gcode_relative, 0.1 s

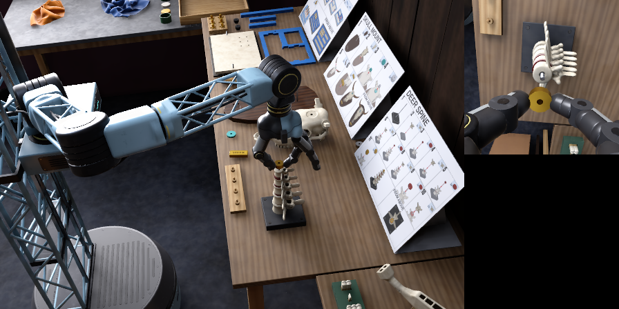R 718 -299 1087, -1 -1 -100, 100 1 -1, 19, tips 0 -24 175, 30 94 177, 0 18 177, -30 94 176. Base. Camera 535 -1292 2041, 4 74 -67, 99 -12 -8

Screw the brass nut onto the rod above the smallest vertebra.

G91 G1 X0.4 Y1.5 Z0.4 A0.0 B0.0 C0.0 S4.2
